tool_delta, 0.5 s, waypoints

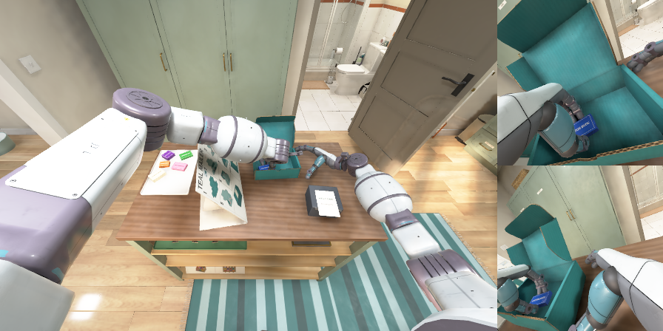R 264 664 634, -86 50 -6, -7 1 100, 119, tips 21 -38 136, 30 154 137, 6 154 137. L 96 673 620, -1 100 3, 29 3 -96, 36, tips 21 -30 153, 30 -86 154, 6 -87 154. Base. Head 0 47. Camera 1547, 0 73 68, 100 0 0

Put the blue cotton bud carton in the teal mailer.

R501500499t500500500i500500500m500500500 L500500501500500501513t500508500i500494500m500494500 B500500500
